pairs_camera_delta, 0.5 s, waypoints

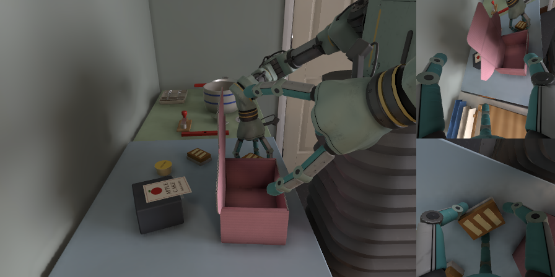R 157 73 936, 20 91 36, -25 40 -88, 71, tips 0 -44 147, 38 22 147, -38 22 147. L 115 -5 419, -44 22 87, 87 -12 48, 142, tips 0 82 147, 71 -41 147, -71 -41 147. Base. Camera 509, -5 -90 -44

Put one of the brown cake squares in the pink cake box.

R: position x=+1 y=+5 z=+0 rotation rx=+8.2 ry=-3.7 rz=+4.0 grip=+1 thumb thumb_x=+0 thumb_y=+0 thumb_z=+0 index index_x=+0 index_y=+1 index_z=+0 middle middle_x=+0 middle_y=+1 middle_z=+0 | L: position x=+0 y=+0 z=+0 rotation rx=+0.0 ry=+0.0 rz=+0.1 | base forward=+0 left=+0 turn_left=+0.0
